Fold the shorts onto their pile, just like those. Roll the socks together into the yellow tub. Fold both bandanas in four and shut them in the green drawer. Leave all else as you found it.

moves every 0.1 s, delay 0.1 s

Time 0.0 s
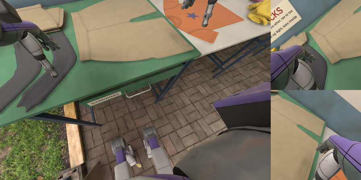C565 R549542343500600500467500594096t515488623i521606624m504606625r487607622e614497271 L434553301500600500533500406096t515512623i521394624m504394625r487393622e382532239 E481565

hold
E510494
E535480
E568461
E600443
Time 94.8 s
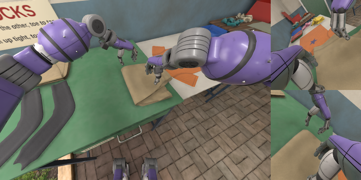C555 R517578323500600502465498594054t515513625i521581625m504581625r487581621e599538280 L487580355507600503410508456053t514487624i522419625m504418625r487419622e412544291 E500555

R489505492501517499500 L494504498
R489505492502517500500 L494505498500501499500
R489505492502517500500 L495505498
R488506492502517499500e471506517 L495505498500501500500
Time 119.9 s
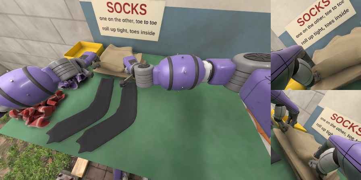C555 R486588346484589543469454583000t526546621i522561627m504554624r487550621e576543294 L443588356507589545485546412001t517456621i516439625m504441625r487444622e385556257 E500555

Ri498471487 Lt503474487i504523491
Rt494524488i498475490m500493496r500501500 L500500500499500500500t502479490i504520493m501509497
R500500500499500500500t491508497i499485495m500498499r500505501 Lt501482491i502519493m501508497
R500500500498500499500t490491502i501497498m500505501r500509500 L500500500499500500500t499486494i500516494m500507497r500501500
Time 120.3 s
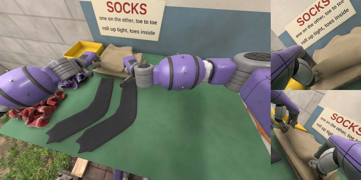C555 R486588346484589543469454583000t526546622i520562627m504554624r487550621e576543294 L443588356507589544485545412002t519456621i520438626m504441625r487444622e385556257 E500555

R500500500498500499500t489492502i501495498m500503500r500506500 L500500499498500500500t497497499i501509497m500503498r500498500
R501500499t489487501i501501498m500507500r500508500 Lt496511502i501500499m500497500r500493500
R501499499499500500500t493493501i500499499m500504500r500503500 L500500499498500500500t496509502i501501499m500499500r501496499
R501499499498500499500t495490500i500505499m500508500r500507500 L500499498t497514502i500494500m500493500r501492499
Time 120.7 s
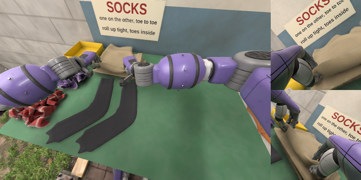C555 R486588345485590540468457584010t516534624i521560625m504559625r487559621e576542294 L443588356507590543485543411006t518461623i521440625m504440625r487441622e385555258 E500555

R500499499498500499500t498494500i500503500m500502500r500503500 L500499498499500501500t498508501i500497500m500498500r500497500e499494502
R500499498t501493499i500508500m500506500r500507500 L500499498498500501500t499509500i500493500m500494500r500493500
R500498498499500500500t503500500i500503501m500502500r500503500 L499499498t500501500i500499500m500499500r500498500
R501499497498500499500t503497500i500507500m500507500r500507500 L499499497498500500500t501504500i500494500m500494500r500494500
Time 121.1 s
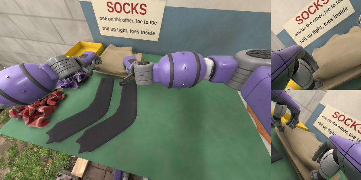C555 R487588345486591539468459585025t512525624i521565625m504565625r487565621e576542294 L443588355506591540485541410024t514474625i521435625m504435625r488435622e384553258 E500555

R501499497498500499500t502500500i500503500m500503500r500503500 L499499497t501500500i500499500m500498500r500498500
R501498497t501494500i500507500m500507500r500507500 L500499497498500500500t500505500i500493500m500493500r500493500
R501498497498500500500t500498500i500502500m500501500r500502500 L500499497t500501500i500499500m500498500r500499500
R500498496t500495500i500504500m500504500r500505500 L499498496499501500500t500506500i500494500m500494500r500495500
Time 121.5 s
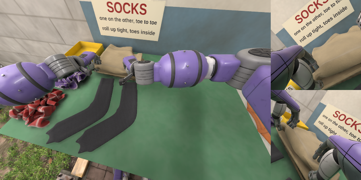C555 R487588343486592536468461586034t515522624i521571625m504572625r487572622e576541295 L443588354506592538485538409032t515477625i521430625m504430625r488429621e384552258 E500555

R500498494499500499500t500498500i500501500m500501500r500502500 L498497494499501500500t500501500i500499500m500499500r500499500
R501497490499500499500t500497500i500503500m500503500r500503500 L497496491499501501500t500504500i500496500m500496500r500496500
R501495488 L497495489499501501500t500501500i500499500m500499500r500499500
R502493487499500500500t500498500i500502500m500502500r500502500e502494500 L497494488498501500500t500503500i500497500m500497500r500497500
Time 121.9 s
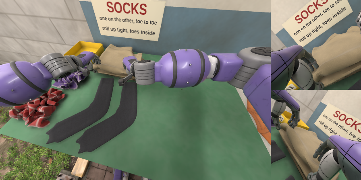C555 R487586340487593534467463587041t515518624i521575625m504575625r487576622e577540294 L442586351506593536484537408040t515480625i521426625m504426625r488425622e382550256 E500555

R502493485498500499500m500502500e503493500 L496493486498501500500i500499500m500499500r500499500
R502492484i500501500e503494500 L495491486499501500500t500503500i500498500m500498500r500498500
R503492485t500498500i500502500r501501500e505495499 L496492486499501500500t500501500
R506491485497499499500m500501500e507492498 L496491486497502501500t500502500i500498500m500498500r500498500
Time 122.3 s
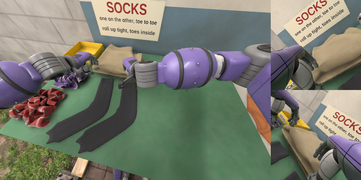C555 R488583334488594533467465588045t515517624i521577625m504577625r487577622e578538294 L440583345507594534482535408045t515483625i521423625m504423625r488423622e379546252 E500555

R509490485495498498500m500501500r500502500e509489497 L495490487495502501500
R513489483495498498500m500501500e513487495 L493489487494502501500r500498500
R517487482495498498500t500499500i500501500m500502500r500502500 L491486486494503501500t500501500i500499500m500499500
R520485481494498497500 L491485486495503501500i500499500
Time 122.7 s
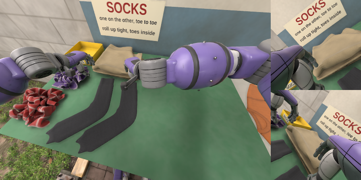C555 R492579327489596528465470589048t515515624i521578625m504578625r487579622e582533293 L438579339506596528479529407048t514485625i521422625m504421625r488421622e376541248 E500555

R523484479494498497500t500498500i500502500r500501500 L490485486494502501500t501501500i500499500m500499500r500499500
R526484478494498498500 L489484485494502501500t501502500i500499500m500499500r500499500
R527484479495497498500 L489483486495502501500
R519489485496498498500 L492488490496502501500t500501500
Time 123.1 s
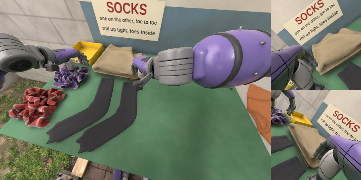C555 R502572317492598519461479590052t515514624i521580625m504580625r488580621e592527287 L433573332506598520475521405051t515486625i521421625m504420625r487420621e374534243 E500555

R508496494 L497496496
hold
hold
hold
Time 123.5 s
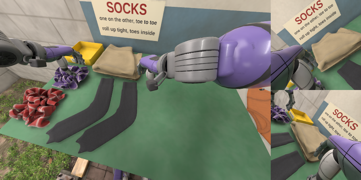C555 R507570313493598516459483590052t515513624i521580625m504580625r487580621e597525283 L431570329505598517473517405052t515487625i521420625m504420625r487420621e373532241 E500555

hold
hold
L499500501
hold
hold
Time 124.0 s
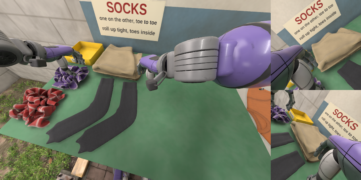C555 R507570313493599516459483590052t515513624i521580625m504580625r487580621e597525283 L431570330505598517473517405052t515487625i521420625m504420625r487420621e373532241 E500555

hold
R500499501 L501501501 B499500500
R501499502 L502501503 B498500501
R503500503500501500500 L503500504 B497500503
R504500505 L504499506 B495501504
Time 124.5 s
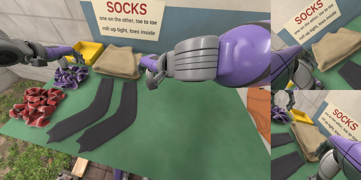C555 R507569314493599516459483590052t515513624i521580625m504580625r487580621e597525283 L431570330505598517473517405052t515487625i521420625m504420625r487420621e373533242 E500555

R505500506500501500500e503497497 L505500509500501500500 B494501505
R506500507e506497495 L506500511500502500500 B492501506
R507500508500501500500e506499495 L508500512 B491501507
R508500509500502500500e504500496 L509500513500502501500 B490501508
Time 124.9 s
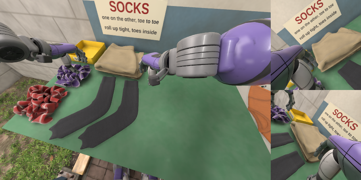C555 R510569317493598516460483590052t515513624i521580625m504580625r487580621e599524281 L434570334505599516472517406052t515487625i521420625m504420625r487420621e375535247 E500555

R509500511500502500500e505500495 L510500515 B488501509
R510500511500502500500e506500494 L511499517501502500500 B487502510
R511500512500503500500e505500495 L512500518501502500500 B487502511
R511500513e506500494 L513500519500502500500 B486502512
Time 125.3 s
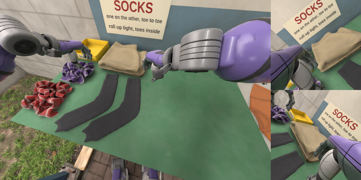C555 R513570321494599516463483591052t515513624i521580625m504580625r487580621e601524279 L438570341505599516469517406052t515487625i521420625m504420625r487420621e378539255 E500555

R512500514500502500500 L514500520500503500500 B485502512
R513500513500503500500 L515500520 B485502512
R513500513501503500500 L515500520500502500500 B484502512
R513500514501503500500 L515499521500503500500 B484502512
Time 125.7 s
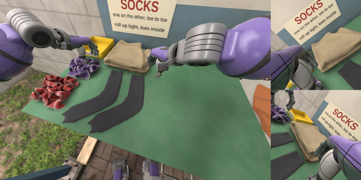C555 R519569327494599516467483593052t515513624i521580625m504580625r487580621e603524277 L444570349506599516466517408052t515487625i521420625m504420625r487420621e384542264 E500555

R513500514500503500500 L516500521501503500500 B484502513
R513500514500503500500 L516500521501502500500 B484501513
R514500514500503500500 L516500521500502500500 B483502513
R514500513500502500500 L516500519500503500500 B484502513
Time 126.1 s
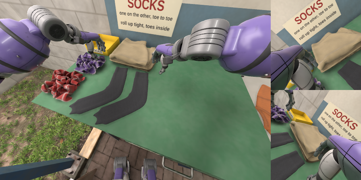C555 R525569333495599517471483594052t515513624i521580625m504580625r487580621e605524275 L451570359507599516462517409052t515487625i521420625m504420625r487420621e392544274 E500555

R513500513500502500500 L515500518501503500500e515498516 B485502512
R513500513500503500500 L515500518501502500500 B485502512
R513500512 L516500518500502500500 B485502511
R512500510501502500500 L514499517500502500500 B486501511
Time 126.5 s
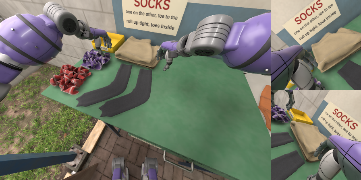C555 R531569339496599516474483595052t515513624i521580625m504580625r487580621e607525273 L458570367507599515459517411052t515487625i521420625m504420625r487420621e399544281 E500555

R512500510501502500500e502497497 L513499515501502500500 B488501510
R511500510500502500500 L513500514501502500500 B489501509
R509500508500502500500 L511501512 B490501508
R508500507 L510501511500501500500 B491501507
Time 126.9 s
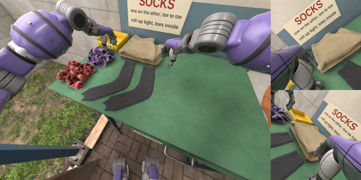C555 R536569343496598517477483596052t515513624i521580625m504580625r487580621e608524272 L464569374508598515456517412052t515487625i521420625m504420625r487420621e406544287 E500555

R507499506500501500500 L508500509500501500500 B492501506
R506500505 L507500508500501500500 B493501505
R504500504500501500500 L505500506500501500500 B495501504
R503500503 L504500504 B497501503
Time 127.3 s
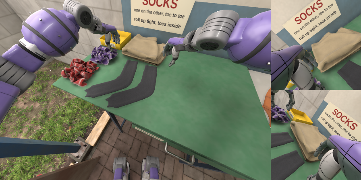C555 R539569346496598517478483596052t515513624i521580625m504580625r487580621e608524271 L468569378508599515454517413052t515487625i521420625m504420625r487420621e411543290 E500555

R502500502
hold
hold
hold
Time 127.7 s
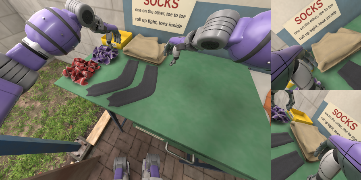C555 R540569347496598517479483596052t515513624i521580625m504580625r487580621e608524271 L469569379508599515454517413052t515487625i521420625m504420625r487420621e412543291 E500555

L500500500
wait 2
R495502503499503500500t500501500i500499500 L501502479499503501500t500499500
R489504507498506500500r500499500 L503504457498507501500r500501500
R486504508498506500500m500499500 L502505451498508502500i500501500m500501500
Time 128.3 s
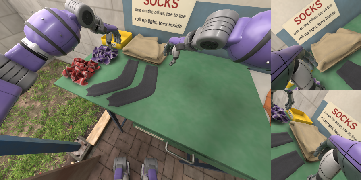C555 R539570347497599516481483597052t515513624i521580625m504580625r487580621e607524272 L469570375508599514452516414052t515487625i521420625m504420625r487420621e410544289 E500555

R488505508497506500500m501500500 L502505453498508502500i499500500
R489506507497507500500t501505500i500498500m500499500 L503506454498508502500t500495500i500502500m500502500
R490507507498507500500t500501500m500498500r500499500 L503506457497508501500t500498500r500501500e481500483
R490507507498506500500t500505500i500497500 L503507459497509501500t500496500i500503500m500502500e482498484
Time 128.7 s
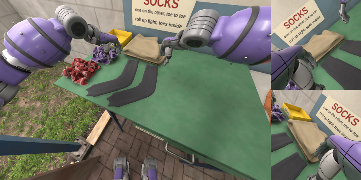C555 R534572351498599512491487599049t515515624i521579625m504580625r488580622e601525279 L470572355506599512442513420049t515485625i521421625m504421625r488420621e399547281 E500555

R490507507498506500500t500499500i500499500r500498500 L502508461497509502500t499500500i500500501m501500500r500501500
R491508507498507500500t500499500r500499500 L502509462497508502500t500501500i500500501m500501500r500501500
R491509506498506500500t500499500r500499500 L502509465497508502500t500501500i500501500r500501500
R492509506497506500500m500499500 L502509468497508502500r500501500
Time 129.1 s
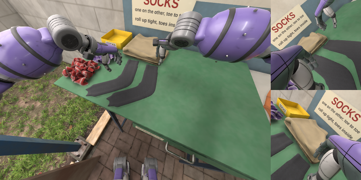C555 R529575354499600509501491600046t515517624i521577625m504578625r488578622e595526285 L471575337505600508432509427046t515483625i521422626m504422625r488421622e392546274 E500555

R493510506497507500500m500500501r500499500 L502509470498508501500t500499500m500501500r500501500
R494510506498507500500t500505500i500498500m500499500 L502509473498508501500r500501500
R495510505498506499500t500501500i500499500m500498500r500499500e486500509 L502510475497508502500i500501500r500502500
R495510505498506500500t500504499i500498500r500499500 L501511478497508502500t500499500r500501500
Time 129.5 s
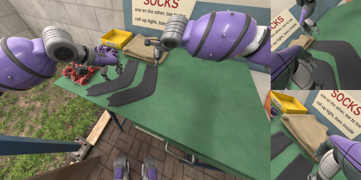C555 R526579356499600505511495599045t515518624i521577625m504577626r488577622e589528289 L472579324504600505424506436045t515483625i521424625m504424625r488423622e389547269 E500555

R495510505498506500500t500499500i499500500m500499500r500498500 L501511480498508502500r500501500
R496511505497506500500t500499500i500499500m500499500r500499500 L501511483498508502500t500499500m500501500
R496511505497506500500 L500511485498508501500
R498512504499505500500 L500512487499506501500
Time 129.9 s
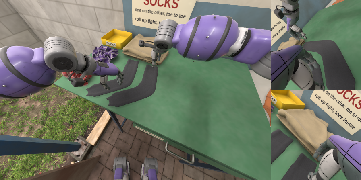C555 R524584358500600501520499598041t515519624i521575625m504575625r488576622e584529293 L472584315501600501416501446043t515482625i521425625m504424625r488424622e387548266 E500555

R498514504500503500500 L500514487499504500500
R499516504500502500500 L500516489500503500500
R499517504500502500500 L500517490500503500500
R499515504500503500500 L500515493500503500500
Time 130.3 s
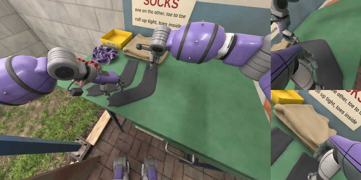C555 R523590360500600500525500597041t515518624i521575625m504575625r488576622e580532294 L472590309500600500412500452042t515482625i521425625m504425625r488424622e385549263 E500555

R499513503 L500513495500503500500
R499510501501501500500 L500511498
R500509500 L500509500
R500507500 L500507500
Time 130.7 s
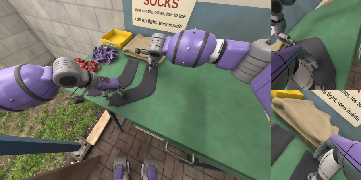C555 R523596361500600500528500596041t515518624i521575625m504575625r488576622e578536295 L472596307500600500411500455042t515482625i521425625m504425625r488424622e385551261 E500555

R500506500e499499501 L500506500
R500505500 L500504500
R500503500 L500503500
hold
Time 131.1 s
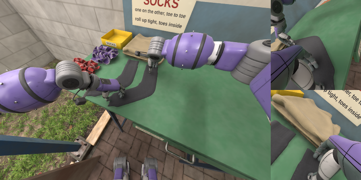C555 R523598361500600500528500596041t515518624i521575625m504575625r488576622e578536295 L472598307500600500411500455042t515482625i521425625m504425625r488424622e385552261 E500555

hold
Rt500502500i500498500m500498500r500498500 Lt500497500i500502500m500502500r500503500
R500502499t500504500m500499500r500494500 Lt500494499i500503500r500506500e500497501
Rt501511498i500495499m500497499r500494500 Lt501487498i500507499m500503500r500506500
Rt501517497i499491499m500495499r500495500 L500502501t501483496i500510498m500505499r500505500
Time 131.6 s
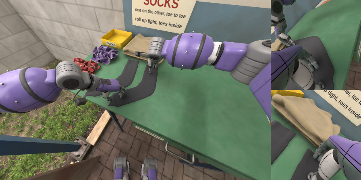C555 R523599361500600501528499596038t515520624i521573625m504574625r488572622e578536295 L472599307500600500411500455036t515478624i521427625m504426625r488428622e385552261 E500555

Rt501515497i499492499m500495499r500497500 Li500509498m500505499r500504500
R500501499t501510498i500493499m500495500r500497500 L501501500t500492498i500507499m500505499r500504500
R500501498t501506499i500494499m500495500r500496500 Li500505500m500504500r500504500
R500501498t500505499m500495499r500495500 L502500501t500497500i500504500r500503500
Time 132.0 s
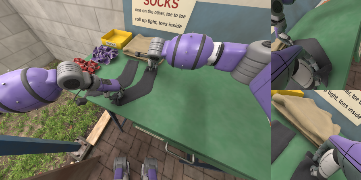C555 R523599361500600500528500596014t516536621i521564624m504567624r488567622e578536295 L472599307500600500411500455013t516463621i521436624m504433624r488434622e385552261 E500555

R499501497i500496500m500496500r500496500 L503500502t500497500i500504499m500503500r500503500
R499501497t500503500i500497500m500497500r500496500 L503501502t500496500i500504499m500503500r500503500
R499500497t500503499i500497499m500497500r500497500 L503500501t500496499i500504499m500503500r500503500
R499501497t500505499i500496499m500497500r500497500 L503500501t500495499i500504500m500503500r500503500
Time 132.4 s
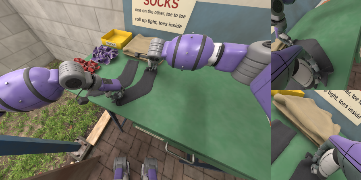C555 R523599359500600500528500596006t516540621i521559624m504562624r488562622e578536294 L474599308500600500411500455005t516459621i521441623m504438624r488438622e386553262 E500555

R499501497m500497500r500497500 L503500502i500504500r500503500
R499500496i500497500 L503500502t500495499i500504499m500502500r500503500
R499500496t500505499i500496499m500497500r500498500 L503500502t501494498i500505499m500503500r500503500
R499501497i500495499r500498500 L503501502
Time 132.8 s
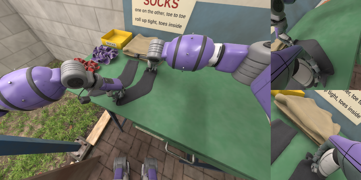C555 R522599358500600500528500596001t516542621i521557624m504560624r488558622e579536294 L475599308500600500411500455001t516458621i521443624m504440624r488442622e387553263 E500555

R499501498t500506498m500497499r500498500 L503501502t500493498i499506499r500502500
R499501498t500506498i500494498m500496499r500498500 L502500501i499506498m500502499r500502500
R499501498r500498500 L502501501t500492497m500502500
Rt500507498 Lt501491497i500507498m500503500r500502500
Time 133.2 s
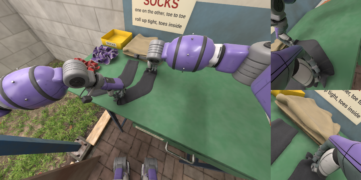C555 R522599357500600500528500596000t517543621i521557624m504558624r488556622e579536294 L476599309500600500411500455000t516458622i521443624m504442624r488444622e388554264 E500555

Ri499493498
hold
R500501500t500507497m500496499r500499500 L500501500t501490496i499508497m500503499r500501500
Rt500508497 Lr500501500
Ri500492498
Rr500499500
Rt500509497m501496499
Ri500492497r500499500
Rr500499500
Rt500510496m500496498
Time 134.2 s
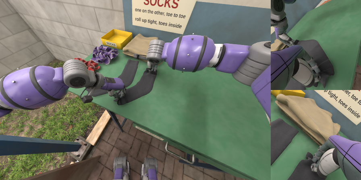C555 R522599357500600501528500596000t517542622i521556625m504557625r488553622e579536294 L476599309500600500411500455000t516458622i520443625m504444624r488447622e388554265 E500555

Rr500499500
hold
R500500499 L501500500
R501493498 L502493499
R503485498 L502484498
R504480497 L503480497
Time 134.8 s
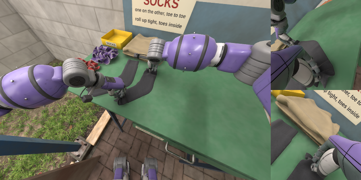C555 R522598356500600500528500596000t517542622i521556625m504556624r488552622e580536294 L477598309500600500411500455000t516458622i520443625m504444624r488447622e389554265 E500555

R504479496i499492497 L505480495
R505480495 L506481495
R506481495 L506481495
R507481494e507487497 L506480494
